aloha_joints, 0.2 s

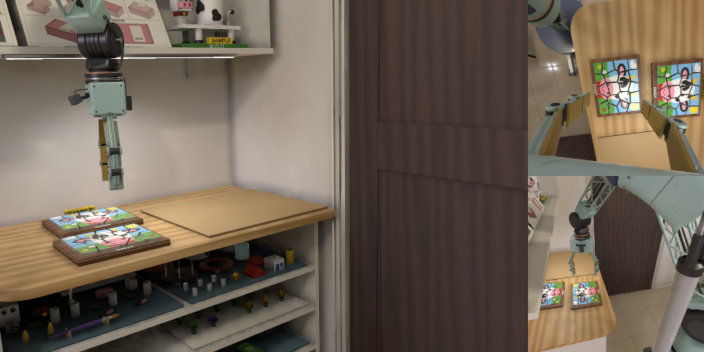R joints -37 26 112 0 42 53, 570 403 178, 0 0 -100, 28 96 0, 125. Torso joints 7. Base. Camera 8 -885 425, 62 76 -18, 77 -64 -3
[-0.640, 0.458, 1.956, 0.004, 0.730, 0.922, 0.71, 0.007, 0.000, 0.000, 0.000]

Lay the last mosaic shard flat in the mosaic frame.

[-0.637, 0.460, 1.931, -0.009, 0.751, 0.928, 0.85, 0.007, 0.000, 0.000, 0.000]
